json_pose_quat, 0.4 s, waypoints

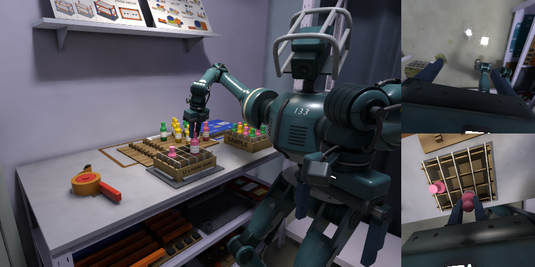R 318 -336 184, 3 -18 -98, -97 -25 1, 24. L 426 406 239, 0 0 -100, 0 -100 0, 110. Base. Camera 774 610 512, -44 -85 -29, -89 46 0
{"right": {"position": [0.318, -0.336, 0.184], "rotation": [0.062, 0.788, -0.609, 0.070], "gripper": 0.024}, "left": {"position": [0.426, 0.406, 0.239], "rotation": [0.000, -1.000, -0.001, 0.000], "gripper": 0.110}, "base": [0.000, 0.000, 0.000]}

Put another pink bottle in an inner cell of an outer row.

{"right": {"position": [0.317, -0.337, 0.156], "rotation": [0.054, 0.784, -0.614, 0.073], "gripper": 0.019}}
